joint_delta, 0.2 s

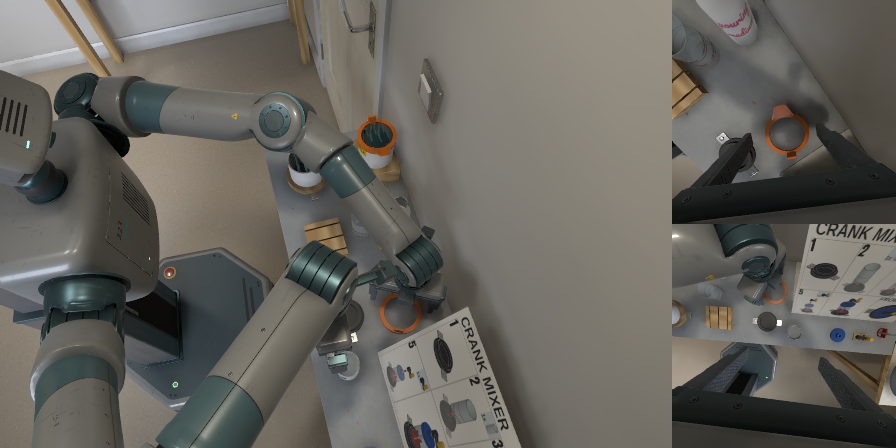R joints -24 136 40 117 -50 78 -132, 470 -295 297, 0 0 -100, 0 -100 0, 128. L joints 102 -21 -118 49 -59 75 127, 636 -219 58, 0 0 -100, 90 -43 0, 116. Torso joints 610. Camera 473 -461 1062, 5 41 -91, 98 -19 -3

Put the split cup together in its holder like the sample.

R498503501499501499501500 L500502500501500499499500
